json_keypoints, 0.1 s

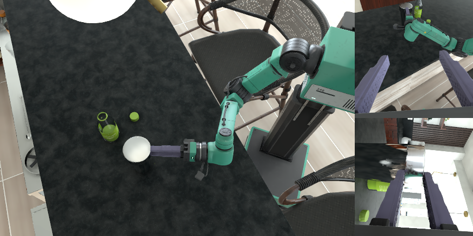R 510 -535 1151, 34 -94 0, 0 0 100, 29. L 371 34 1383, 14 -89 -43, -96 -23 17, 80. Camera 821 -313 2070, -44 -19 -88, -37 93 -2
{"right": {"points": [469.5, -421.6, 1150.5, 509.9, -534.6, 1126.0, 510.1, -534.5, 1175.3]}, "left": {"points": [354.7, 141.1, 1434.5, 323.2, 22.7, 1391.1, 419.1, 45.5, 1374.4]}}

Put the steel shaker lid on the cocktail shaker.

{"right": {"points": [468.7, -421.6, 1149.5, 509.2, -534.9, 1117.4, 509.1, -534.3, 1183.7]}, "left": {"points": [354.3, 141.3, 1434.5, 322.8, 22.9, 1391.1, 418.7, 45.7, 1374.5]}}
